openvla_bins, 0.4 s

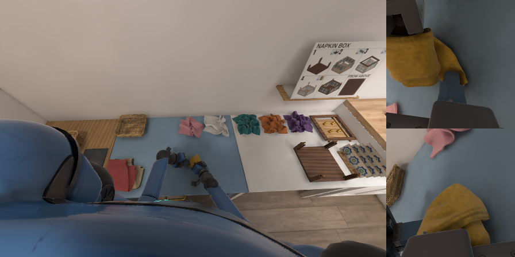R 2 203 916, -42 -43 80, 77 30 57, 8. L -38 223 923, 55 31 77, -74 61 28, 0. Base. Camera 1690, 0 -56 -83

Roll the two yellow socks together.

128 128 128 128 128 128 44 128 128 128 128 128 128 0 128 128 128
